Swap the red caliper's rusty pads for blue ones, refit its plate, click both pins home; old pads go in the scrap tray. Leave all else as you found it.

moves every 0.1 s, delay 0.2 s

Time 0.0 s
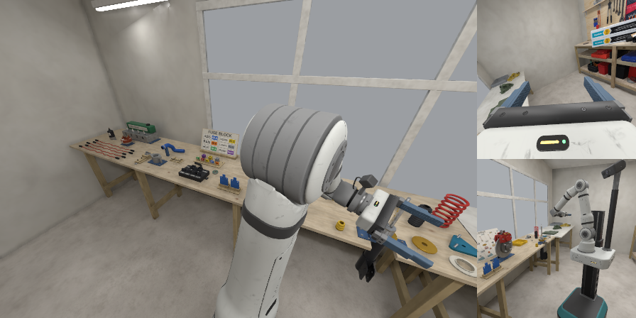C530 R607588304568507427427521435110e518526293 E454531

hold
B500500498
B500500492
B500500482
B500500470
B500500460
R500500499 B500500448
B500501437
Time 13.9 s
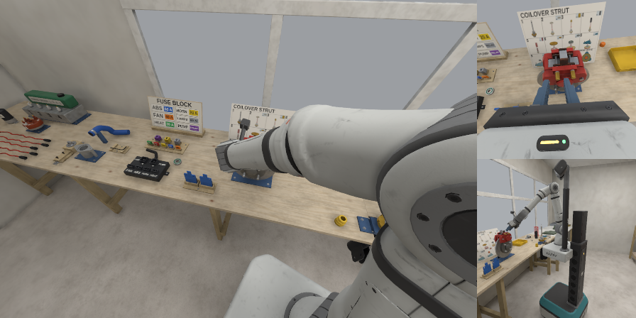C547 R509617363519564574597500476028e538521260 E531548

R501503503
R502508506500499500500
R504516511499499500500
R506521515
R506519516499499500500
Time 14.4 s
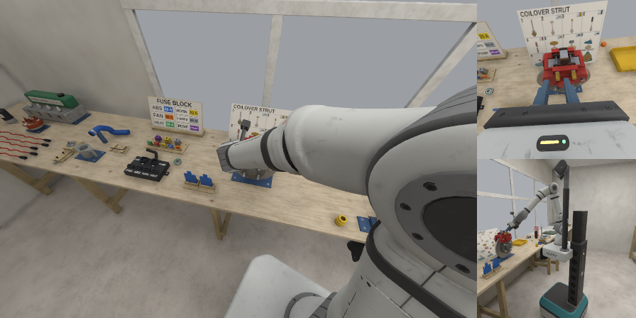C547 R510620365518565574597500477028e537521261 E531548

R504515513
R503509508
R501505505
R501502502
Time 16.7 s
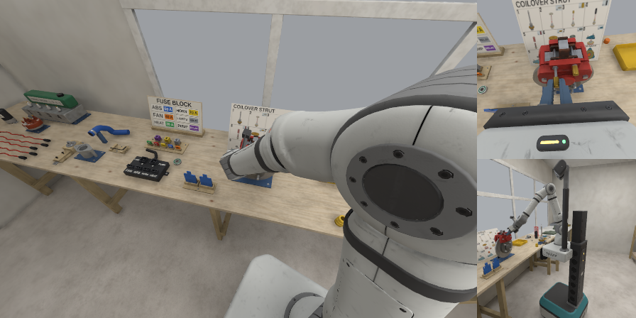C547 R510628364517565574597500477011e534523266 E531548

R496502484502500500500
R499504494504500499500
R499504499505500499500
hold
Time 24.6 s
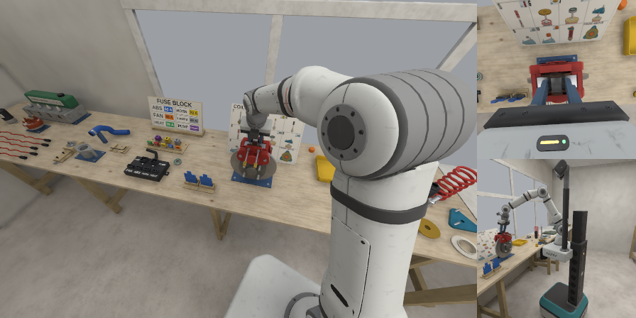C547 R520624384507595530597500477033e539530285 E531548

hold
hold
hold
hold
hold
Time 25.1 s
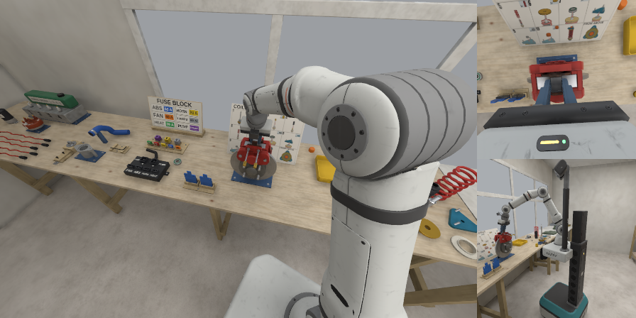C547 R520624383507595530597500477021e539529285 E531548

hold
R500500500500500500510
R500500500500500500506
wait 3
R501499501
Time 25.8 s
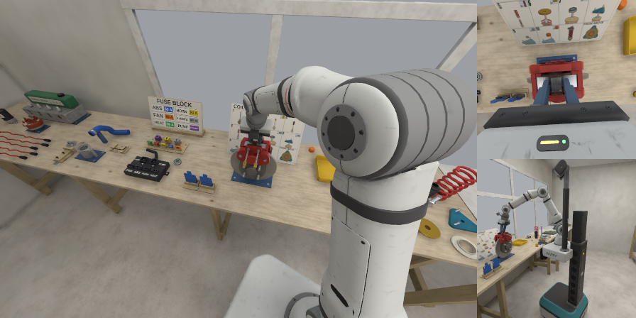C547 R520624384507595530597500477027e539530285 E531548

R501499502500500500473
hold
hold
hold
hold
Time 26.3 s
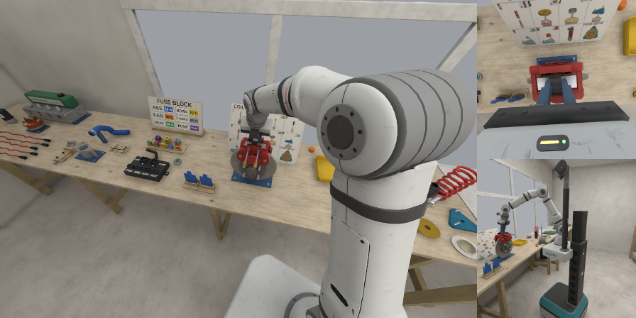C547 R520624384507595530597500477019e539530285 E531548

hold
R500495500
R500489500
R500479500
R502473500
R512474498500503500500
R525479497501505500500
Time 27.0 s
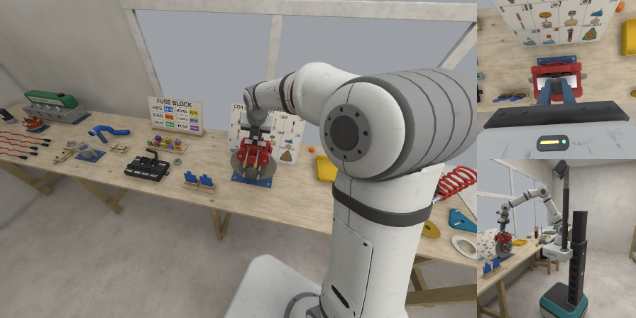C547 R520619384507595530597500477019e539529283 E531548

R541488496501507500500
R551496497501508500500
R553508499500509500500
R551519501499510500500
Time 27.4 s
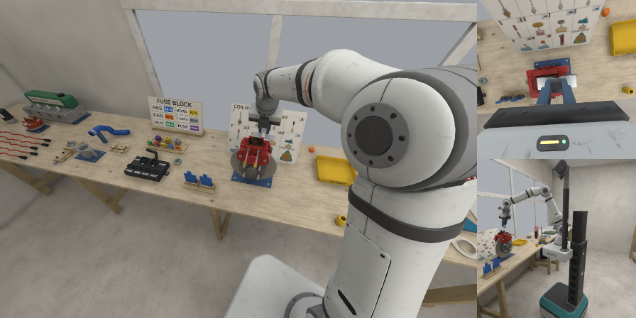C547 R531610383509595531596500471019e544526279 E531548

R546530504498510500500
R541537505498510500500
R535543506499509500500
R530546507499508500500
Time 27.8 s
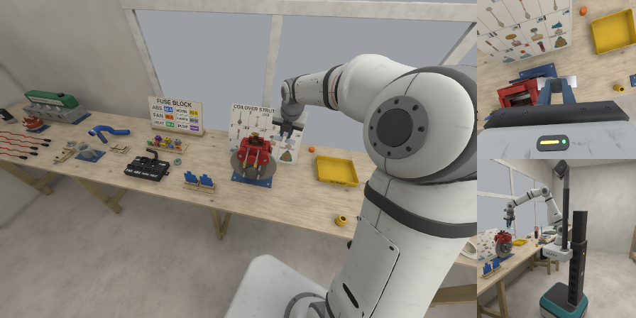C547 R553618384512595528591501458019e550527282 E531548

R526549508499508500500
R524550509499508500500
R522550508500508500500
R523550508501507500500
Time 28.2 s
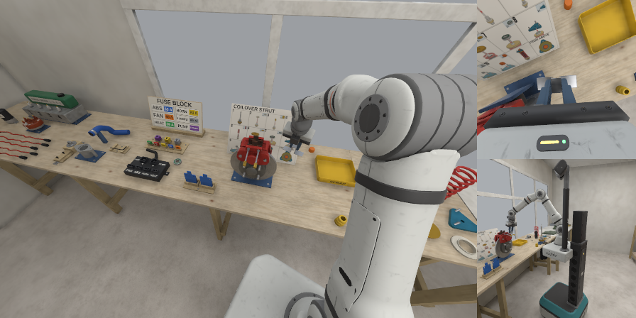C547 R565635386515596524585500447019e554534293 E531548

R523549507501507499500
R524547507501507499500
R523541506502505499500
R521533505502503499500
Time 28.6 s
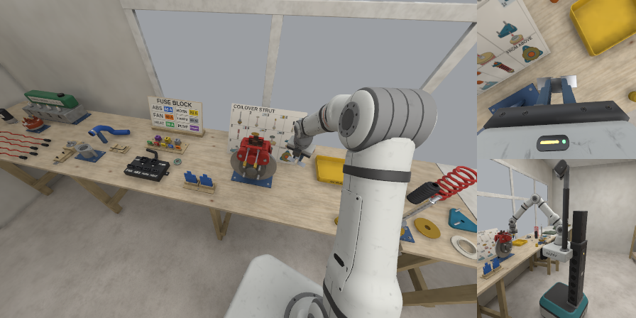C547 R576660390518596522578500437019e559544307 E531548

R515522503501502499500
R509514501
R505507501500501499500
hold
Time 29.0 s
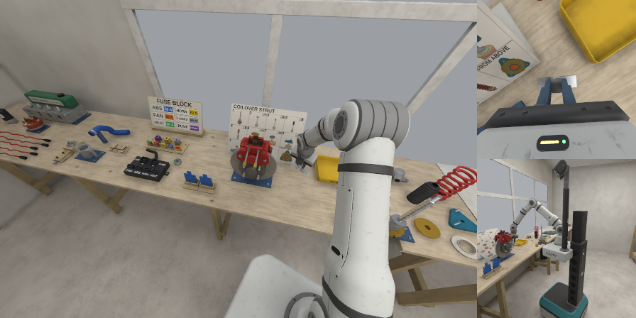C547 R585675392520595523574500433019e563553315 E531548

R500500500
hold
hold
R500503500
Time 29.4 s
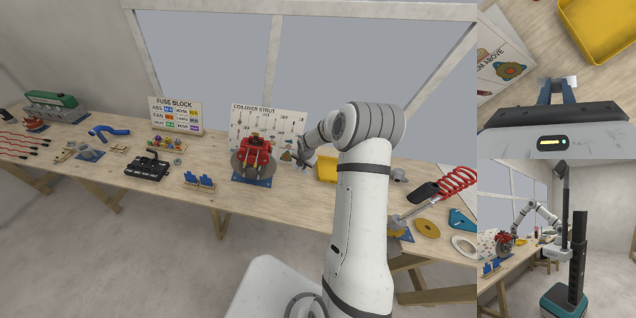C547 R586677393521595523573500432019e564555316 E531548

R500508499
R500516499500500501500
R499522499
R499522500
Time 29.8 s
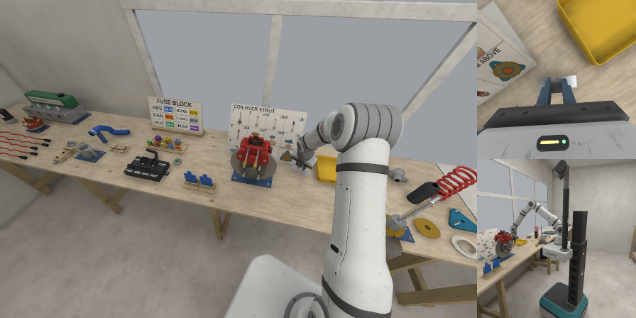C547 R586680393521595523573500432019e564556317 E531548

R499519500
R500512500
R500506499499500500517
R500504499
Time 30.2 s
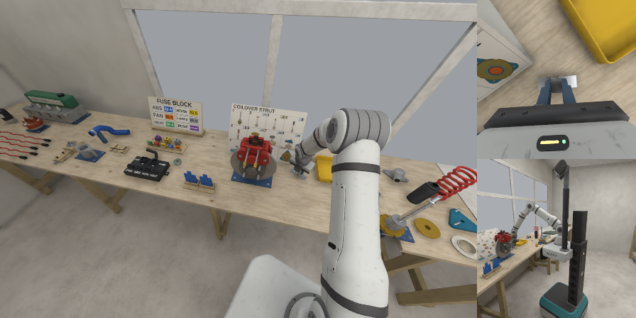C547 R586689393521595523573500432019e565561321 E531548

hold
hold
hold
hold
hold
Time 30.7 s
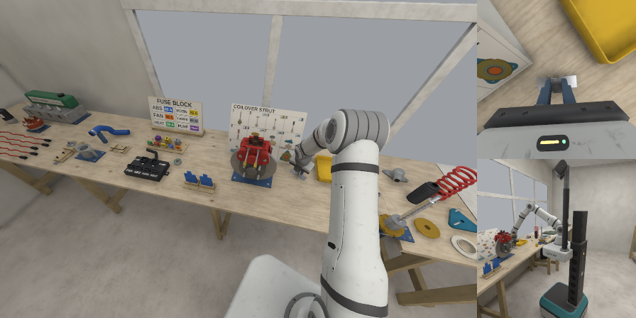C547 R586689393521595523573500432019e565562321 E531548

hold
hold
hold
R500495500
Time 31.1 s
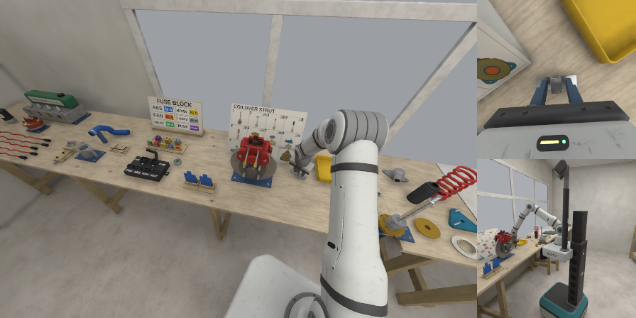C547 R586690392521595522573500432036e565562322 E531548

R499488499
R497478497
R496469496
R495462496501498500500
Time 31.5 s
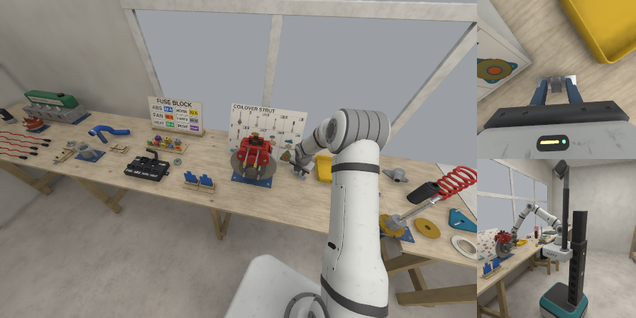C547 R586688392521595522573500432036e565561320 E531548

R492458496502496499500
R485455493503493497500
R478453491504491496500
R473453488505491496500
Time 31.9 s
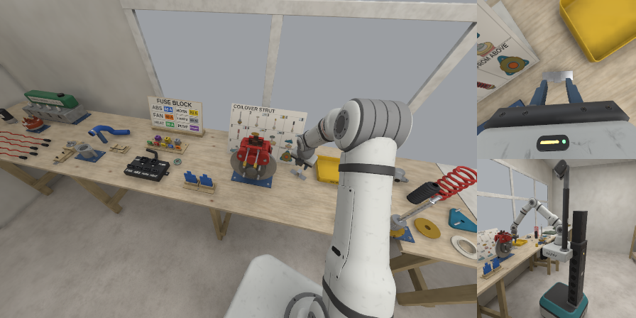C547 R584675391520595523575500433036e562550312 E531548

R470455487506492496497
R468457486506493496500
R468458486506494496500
R467458487506494496500
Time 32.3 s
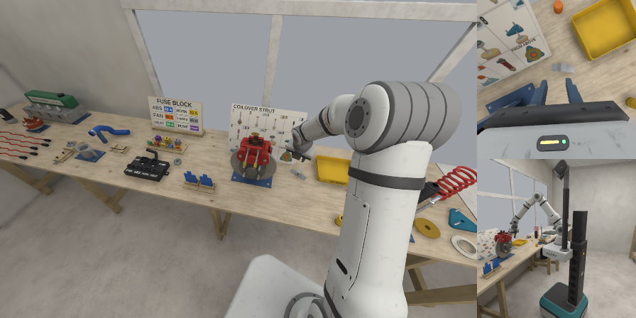C547 R574654387522592533582500443036e555536297 E531548

R466459487506494497500
R464460487506494497500
R463461487507494497500
R461463489507494497500
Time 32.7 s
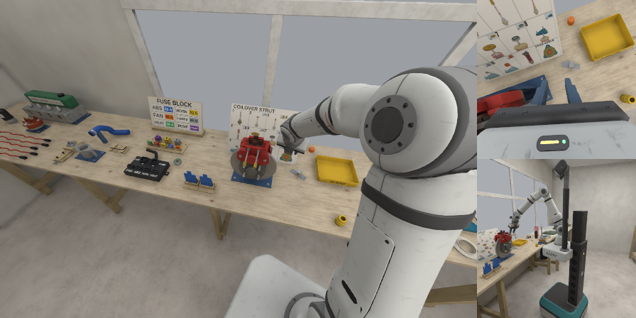C547 R560636381524587544588500452033e549527280 E531548

R459466491507494497500
R455471494507493497500
R452478497507492497500
R454491503506491498500
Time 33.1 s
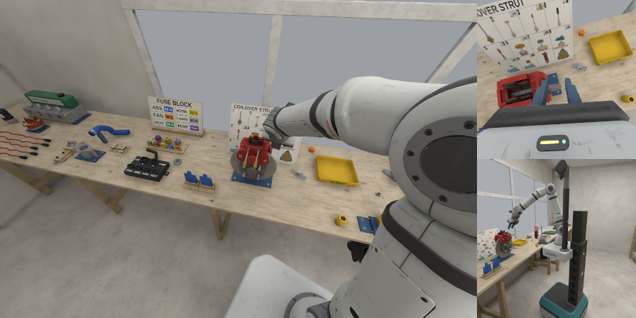C547 R541618375524579556592500461033e545521266 E531548

R460504509505491499500
R475514511503493499500
R490519509502495500500
R498518507
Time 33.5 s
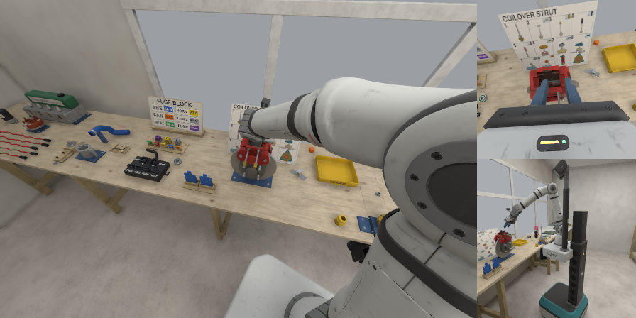C547 R522613376518573566596500473033e541521265 E531548

R501515505
R501511504
R501507502
hold
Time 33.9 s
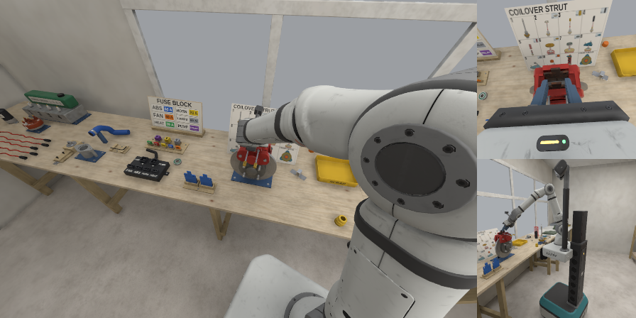C547 R519620379516572568597500477033e539523270 E531548

hold
hold
R500500500500500500467
hold
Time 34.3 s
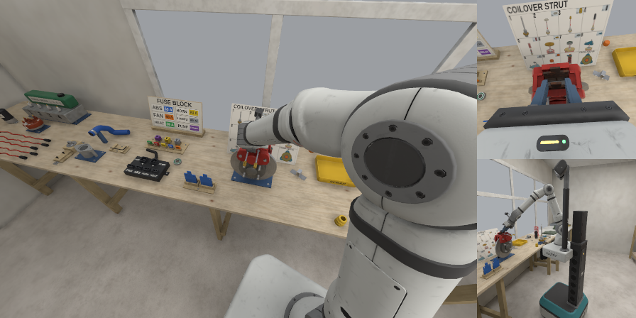C547 R519622380515572568597500477033e538524272 E531548

hold
hold
hold
hold
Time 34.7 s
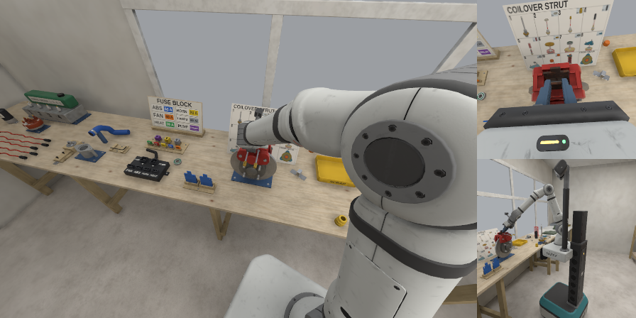C547 R519622380515572568597500477021e538524272 E531548

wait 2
R500494500
R500487500
R500474499
R500463499
R500457499
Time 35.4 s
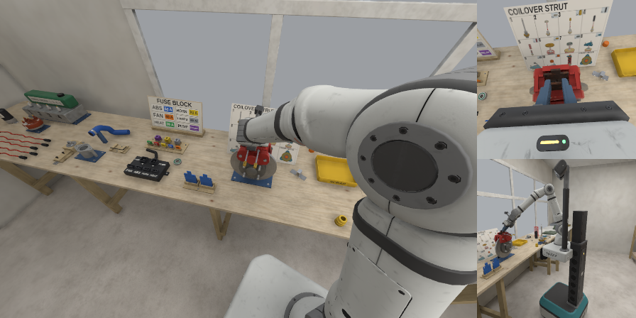C547 R519619379516572567597500477021e539523270 E531548

R503458499500501500500
R515466497500506500500
R530476495500512500500
R543485495501516500500
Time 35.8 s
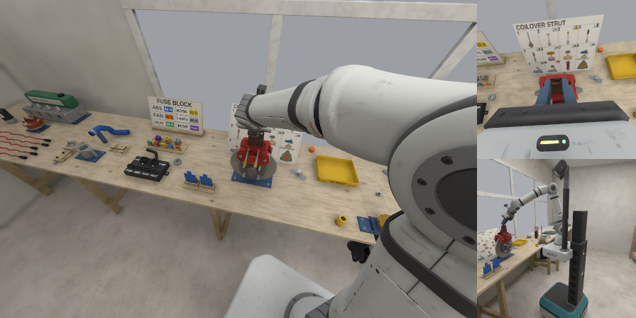C547 R520603379516572567597500477021e542521263 E531548

R551493496501518500500
R554500498500518499500
R554506499500518499500
R553511501501519499500
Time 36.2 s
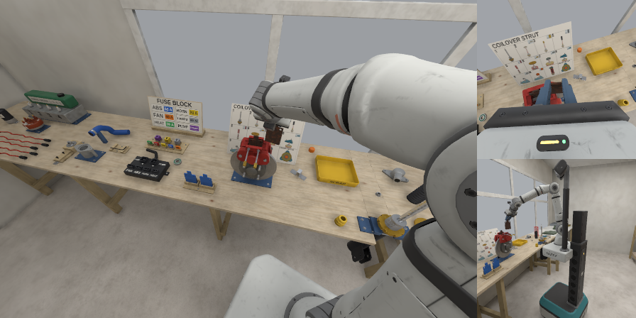C547 R540596377532572561588501453021e545520259 E531548

R552515502501519499500
R551518504501519499500
R550521505502519498500
R548524505502519498500
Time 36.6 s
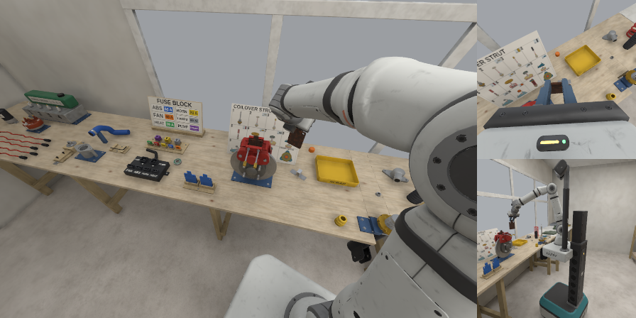C547 R563602378549571550572500431021e547521264 E531548

R547526505501519498500
R546528506501519498500
R545530506501518498500
R545531506501518497500
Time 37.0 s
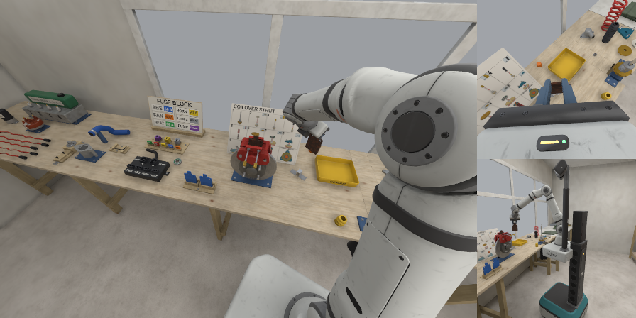C547 R584612380563569536549500413021e550525277 E531548

R544531506501519497500
R543532506501519497500
R543533506501518496500
R543533505501517496500
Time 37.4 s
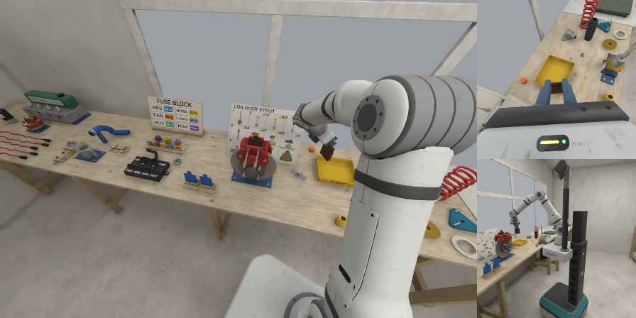C547 R601624383572567520527500404021e555534294 E531548

R543533504501517496500
R543532502500516496500
R542531502500515497500
R538527501500512497500
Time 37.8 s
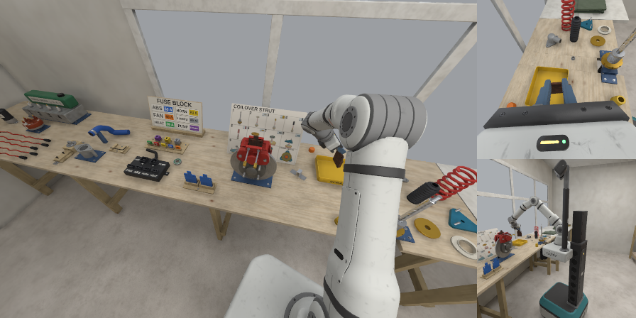C547 R622640385578562498497500400021e563548310 E531548

R532523500500509497500
R522515499500506498500
R514509499500504499500
R508504500500502499500
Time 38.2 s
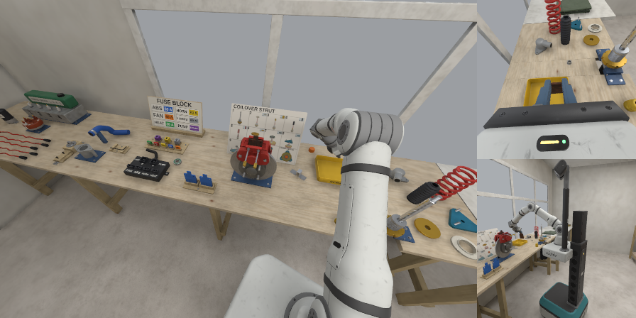C547 R638651385579559484480500402021e572563320 E531548

R504502500
hold
hold
hold
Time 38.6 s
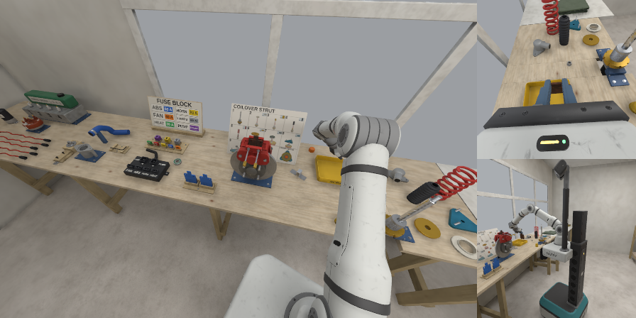C547 R641654385579559482477500403021e575567322 E531548

hold
R501503499499500498507
R503508499499500497500
R506516500499500496500
R509523499499500494500
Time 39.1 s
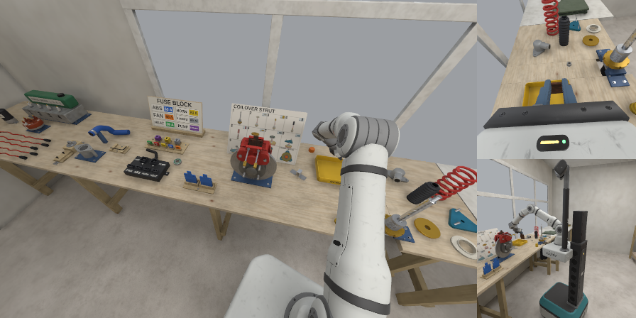C547 R641655385580557481477500403021e575567323 E531548

R511526498499500493500
R511525499498500494500
R509521499499500496500
R506517498
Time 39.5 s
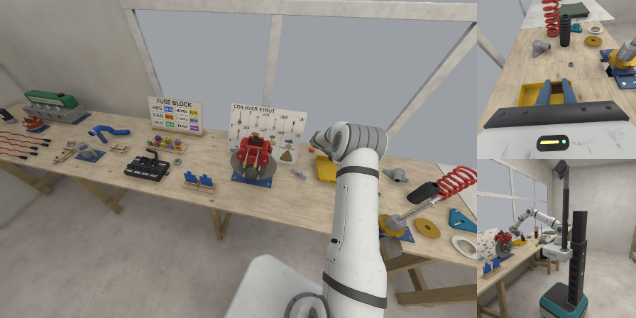C547 R646665385584550480477500403022e576575326 E531548

R497513500501500502500
R489511503501500506500
R482516504502500511500
R480520504503500514500
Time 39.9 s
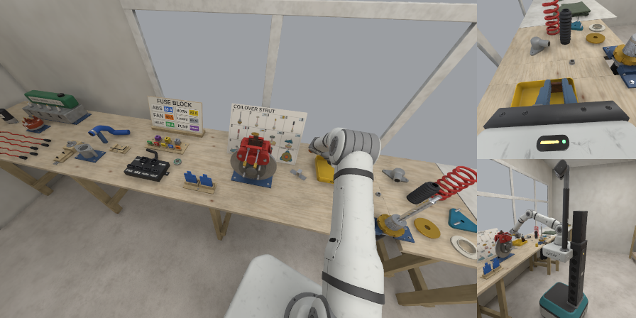C547 R646671385584550480477500403022e578582329 E531548

R481521504503500515500
R483521504504500515500
R485523503503500515500
R488525503503500514500
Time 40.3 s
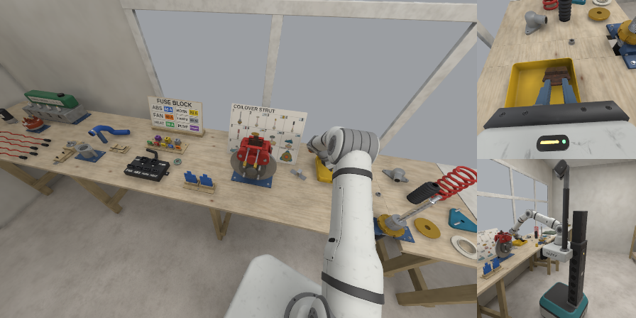C547 R638679387574565483477500403022e577581329 E531548

R491522502503500512500
R494519501503500510510
R497511500502500506506
hold
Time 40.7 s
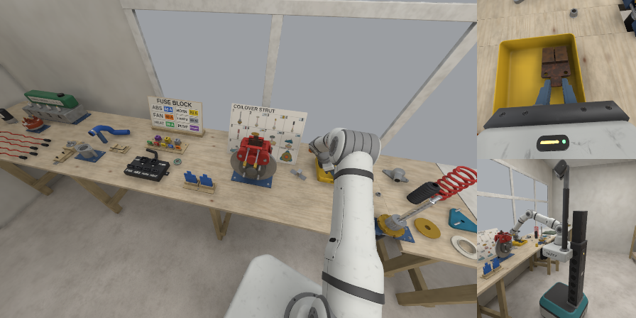C547 R634688388562577485477500403022e578582329 E531548

R499500500
hold
hold
hold
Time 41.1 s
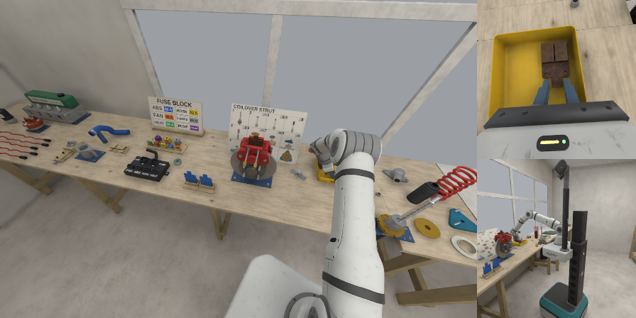C547 R633691388557581487477500403028e579583329 E531548

R498494500
R496487500
R493477501
R489469502500498500500
R478467502499492500500
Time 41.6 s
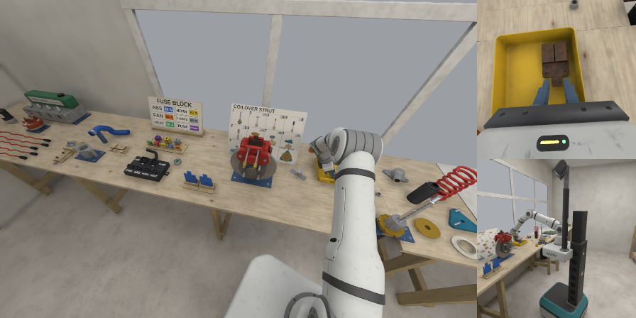C547 R632688388557581487477500403028e578581328 E531548

R466468500499487499500
R459467499500484498500
R457465498500484498500
R457464497500484499500
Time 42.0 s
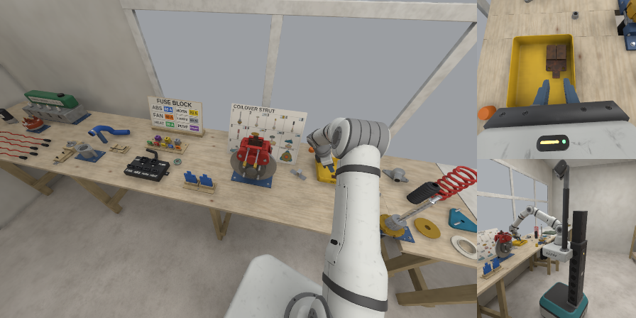C547 R623675389559580493488500401028e572568324 E531548

R457463497500483499506
R458462496500482499500
R459461496500482498500
R460461495500482498500
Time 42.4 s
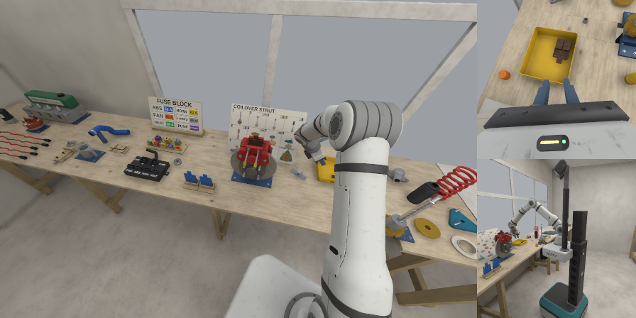C547 R604659388561579508513500401028e560552314 E531548

R460461495500481499500
R460462495501481499500
R460462496501480499500
R458464496501480498500
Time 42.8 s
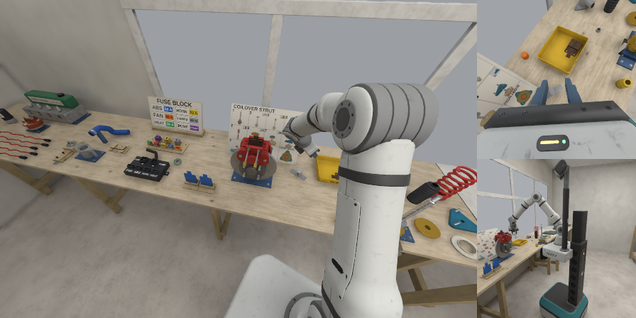C547 R586642386558577526540500409034e552538299 E531548

R457466496501480498500
R455468497501480499500
R454470498501480499500
R451474499501481499500
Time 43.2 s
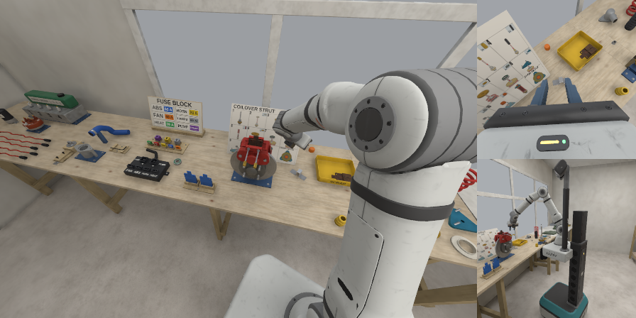C547 R567627384550575544566500425034e547528284 E531548

R449478500501481500500
R447483502501482500500
R447487504501482500500
R449495506501483500500
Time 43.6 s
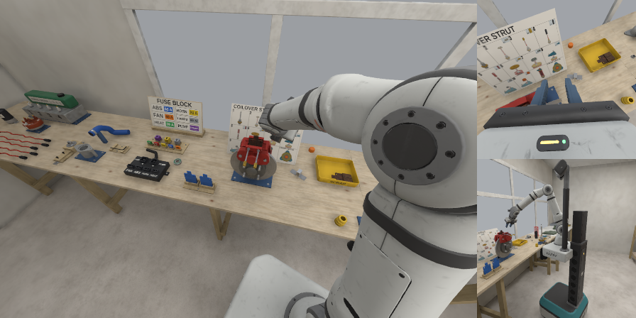C547 R546615383536573558585500448034e544524272 E531548

R455504507501484500500
R471513508501488500500
R487519508501493500500
R497520506
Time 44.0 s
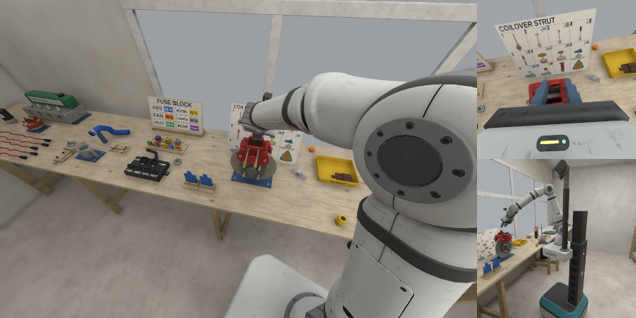C547 R524613385520572566596500471034e540524271 E531548

R501517505
R501512503
R501507502500500500466
hold
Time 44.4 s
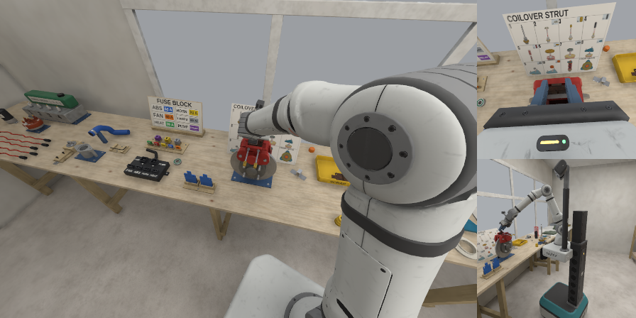C547 R521620388516572568597500477034e538526277 E531548

hold
hold
hold
hold
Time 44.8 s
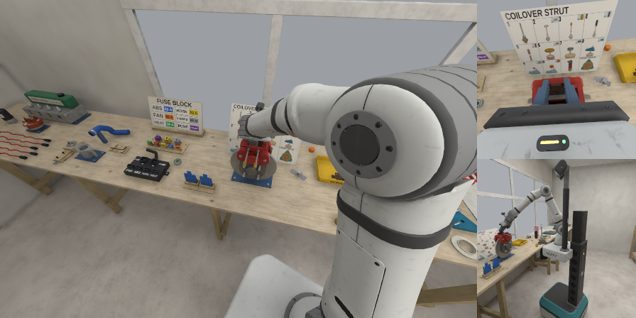C547 R521622389516572568597500477024e538526278 E531548

hold
hold
R500494500
R500487500
R500474499
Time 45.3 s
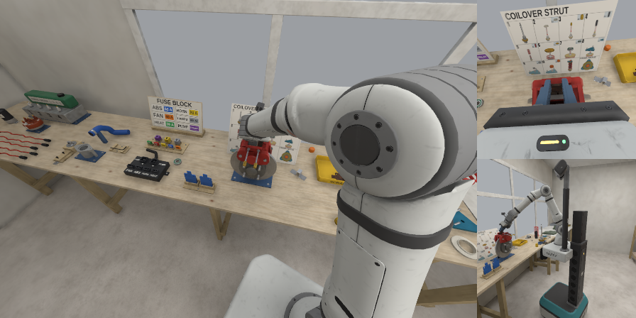C547 R521622389516572568597500477021e538526278 E531548

R500463499
R500457499
R503458500
R515467505501507500500
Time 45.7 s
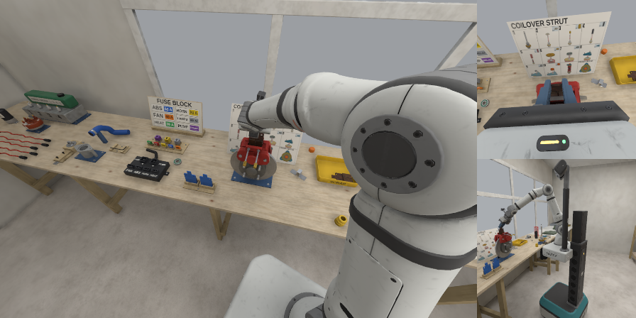C547 R521613388516572567597500477021e539524273 E531548

R531478510502514500500
R543489514502517499500
R550495514502517499500
R553501512503517499500
